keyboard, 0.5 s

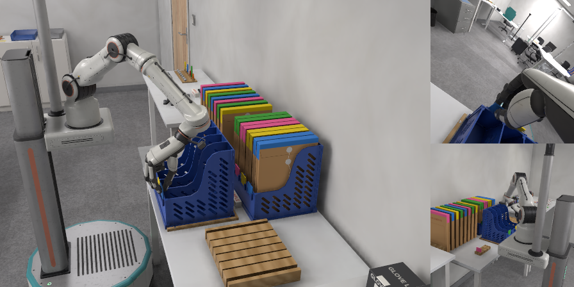R -199 800 1337, -6 100 -2, -95 -6 -32, 0, tips 21 55 176, 34 76 178, 8 75 178, -14 61 79, -31 59 73. Base. Camera 958, 0 42 91, 100 0 0

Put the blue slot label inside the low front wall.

> f14 s1 i1 q1 l1
